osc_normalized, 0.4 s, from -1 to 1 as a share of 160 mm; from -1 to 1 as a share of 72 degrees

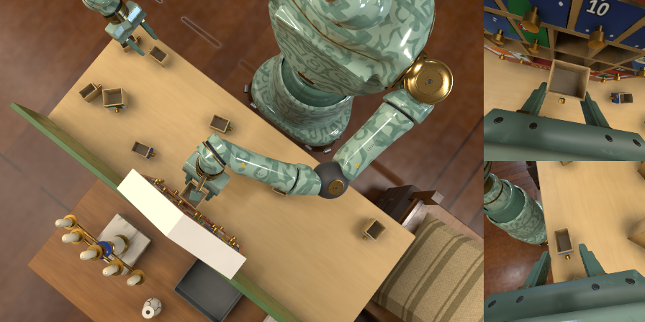R 371 -438 79, 0 56 -83, 100 1 0, 52. L 610 -36 172, 45 0 -89, 1 -100 0, 59. Base. Camera 569 84 1335, -8 -6 -100, -62 79 0

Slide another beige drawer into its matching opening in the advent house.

[-0.002, 0.040, -0.152, -0.005, -0.003, 0.023, 0.06, 0.105, 0.000, -0.001, 0.000, 0.000, 0.000, 0.11, 0.000, 0.000, 0.000]
